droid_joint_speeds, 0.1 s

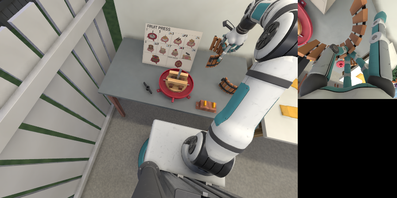R joints 11 34 80 0 55 85, 710 -129 280, 18 -4 -98, -10 -99 2, 5, tips 0 -10 145, 95 -31 143, 6 9 146, -6 9 146, -90 -29 145. Torso joints 679. Base. Camera 2 201 843, 41 10 -91, 24 -97 0

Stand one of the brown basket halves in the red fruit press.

[-0.20, -0.06, 0.05, 0.16, 0.22, -1.04, 0.89, 0.000, 0.000, 0.000, 0.000, 0.000, 0.000, 0.000, 0.000, 0.000, 0.000, 0.000, 0.000, 0.000, 0.000, 0.000, 0.000, 0.000, 0.000, 0.00]
